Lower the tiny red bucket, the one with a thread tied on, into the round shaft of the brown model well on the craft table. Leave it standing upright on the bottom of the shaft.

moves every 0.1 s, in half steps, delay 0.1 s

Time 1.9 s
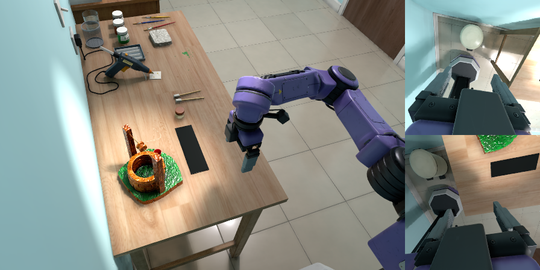C552 R531665361500600500467500594094e599637402 L528653250500600500467500594094e604584215

hold
R500504500 L500504500
R500516500e500518500 L500516500e500518500
R500534500e500536500 L500536500e500536500
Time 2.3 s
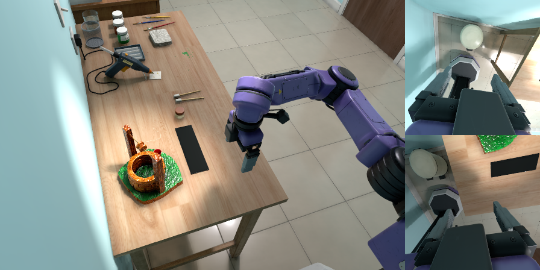C552 R531665361500600500467500594094e599637402 L528653250500600500467500594094e604584215

R500554500e500552500 L500556500e500552500
R500568500e503560501 L500568500e500558500
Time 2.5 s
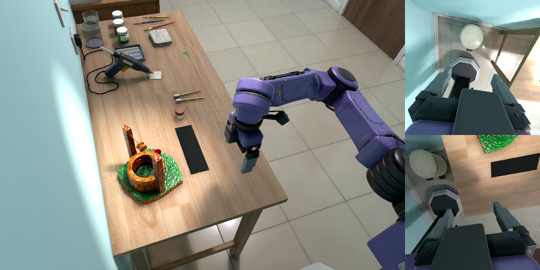C552 R531667361500600500467500594094e599639402 L529655250500600500467500594094e603586215

R500570500e503560501 L500568500e500560500
R502566499e503560501 L502566499e500560500
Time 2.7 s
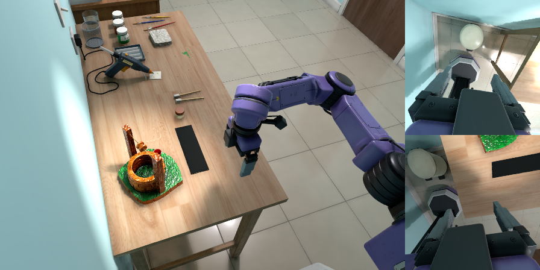C552 R531671361500600500467500594094e599643402 L528660250500600500467500594094e603590215

R502562499e500560500 L502562499e500560500
R500558500e500560500 L502560499e500560500
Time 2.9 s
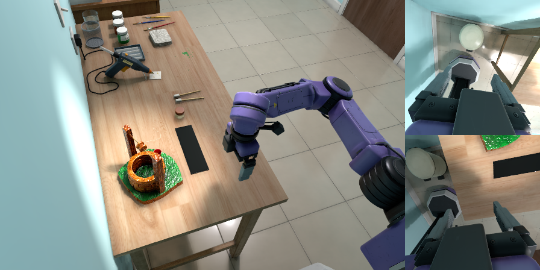C552 R531677361500600500467500594094e599648402 L528665250500600500466500594094e603595215

R500556500e497560499 L500554500e500560500
R500544500e496556500 L500544500e502558499
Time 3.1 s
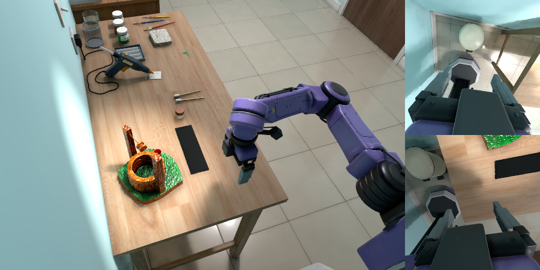C552 R531681361500600500467500594094e599652402 L529670250500600500467500594094e603599215

R500528500 L500528500
hold
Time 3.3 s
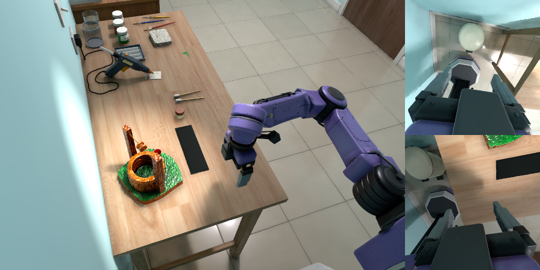C552 R531685361500600500467500594094e599657402 L529674250500600500467500594094e603604215

hold
hold
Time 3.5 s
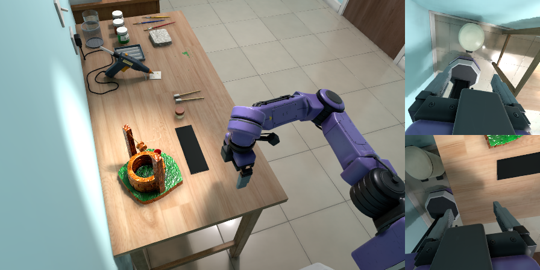C552 R531687361500600500467500594094e599659402 L528675250500600500467500594094e604607214

hold
R479506516501504502462
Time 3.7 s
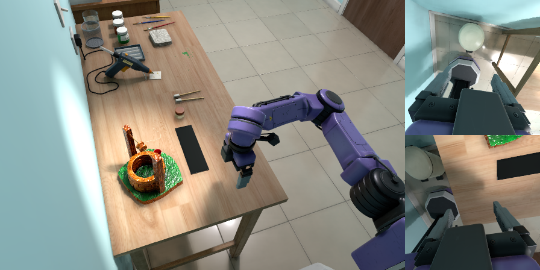C552 R531687361500600500467500594094e599659402 L529675250500600500467500594094e604607214

R458510534500508504500
R427512560500514507500
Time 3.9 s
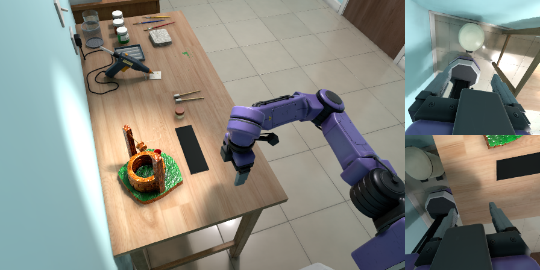C552 R530687362500600500467500595061e599659402 L529675250500600500467500594094e604607214

R406512579499520510500
R390510591500526514500
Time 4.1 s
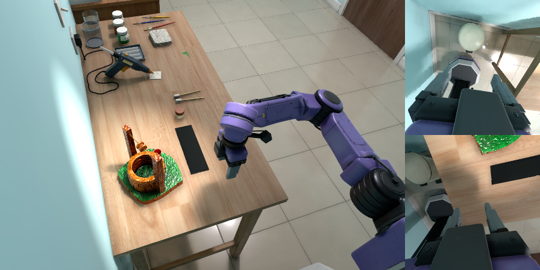C552 R524688366498600500471500596056e597659402 L529675250500600500467500594094e604607214

R383506596501530516500
R380504598502532518500
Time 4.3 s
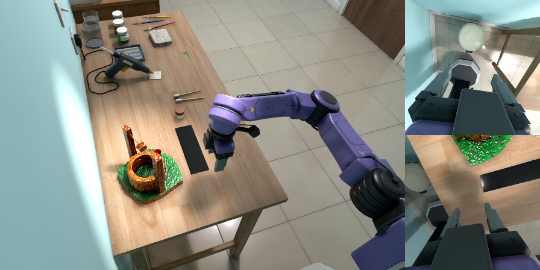C552 R516689373495600500477499597056e595659401 L529675250500600500467500594094e604607214

R380500598502532518500
R378498599500534519500
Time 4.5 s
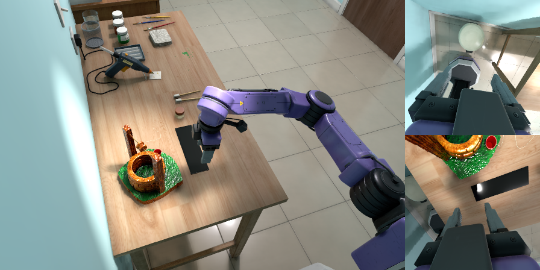C552 R507689380491600500485498599056e591658400 L529675250500600500467500594094e604607214

R378496599500534519500
R378498599501534521500
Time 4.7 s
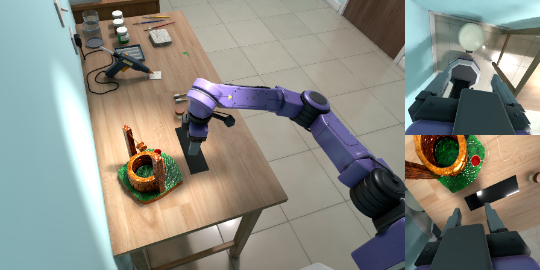C552 R498689387487599501494498600056e586657398 L529675250500600500467500594094e604607214

R379500600501534521500
R379506600501532521500
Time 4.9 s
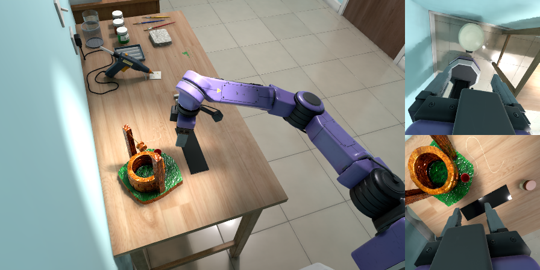C552 R488689395483598502503498600056e581656396 L529675250500600500467500594094e604607214

R381516597502532518500
R392536587504528517500
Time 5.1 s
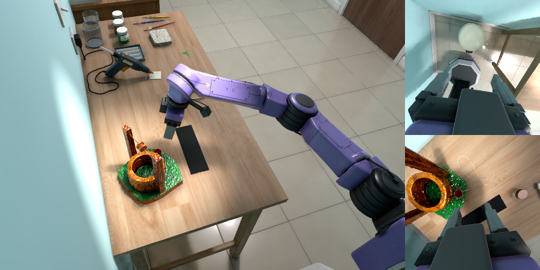C552 R479689402478598503511499599056e574654392 L529675250500600500467500594094e604607214

R410552574502526515500
R436562552503520512500
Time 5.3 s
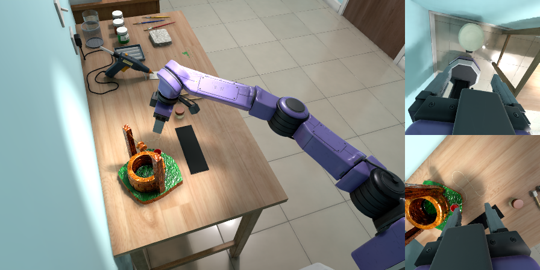C552 R471692409475597505519500598056e566653386 L529675250500600500467500594094e604607214

R461558532502514511500
R482542516
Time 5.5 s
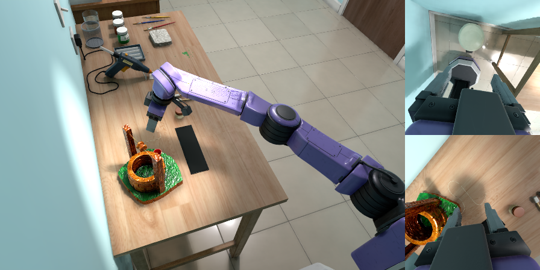C552 R466697413473596507524500597056e559653379 L528675250500600500467500594094e604607214

R493524507
R497510502501502502500
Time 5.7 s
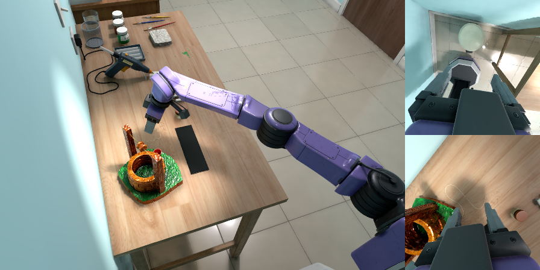C552 R464700414471595508526500597056e557654377 L528675250500600500467500594094e604607214

hold
hold
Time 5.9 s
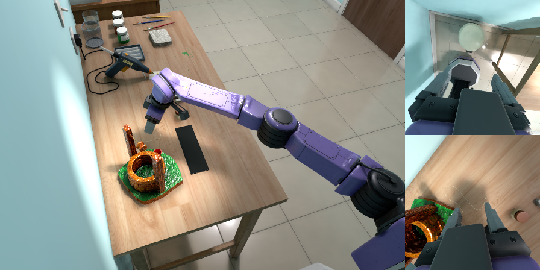C552 R464701414471595508527500596056e557655377 L529675250500600500467500594094e604607214

hold
hold
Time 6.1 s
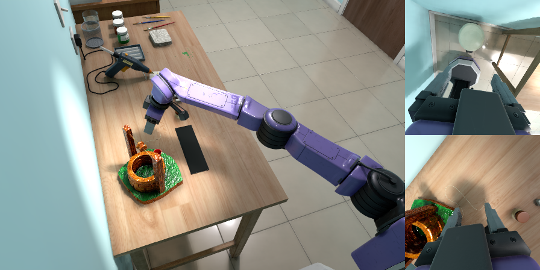C552 R464701414471595508527500596056e557655377 L528675250500600500467500594094e604607214

R500522500500498500470
R497546499500496500500
R497572499501492502500
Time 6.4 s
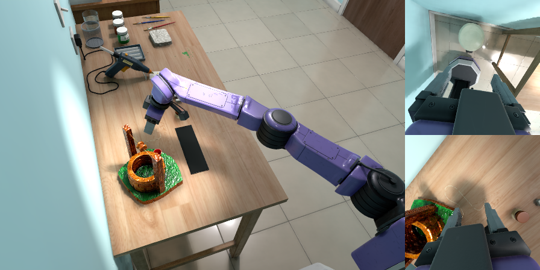C552 R464701414471595508526500596054e557655377 L529675250500600500467500594094e604607214

R494584499499492503500
R497578499499490503500
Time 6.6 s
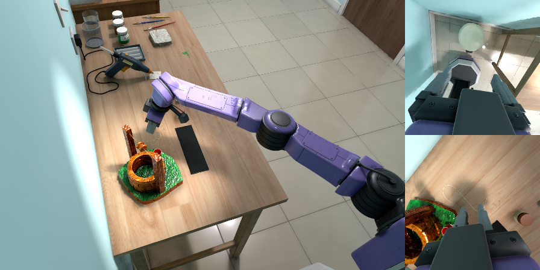C552 R464706414471595508525500597026e557657376 L529675250500600500467500594094e604607214

R497566499
R499542498500494500500
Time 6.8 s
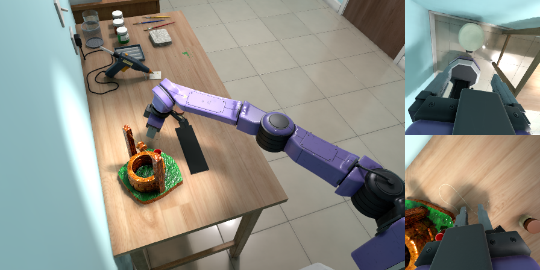C552 R463713414470595507523500597026e557660377 L529675250500600500467500594094e604607214

hold
hold
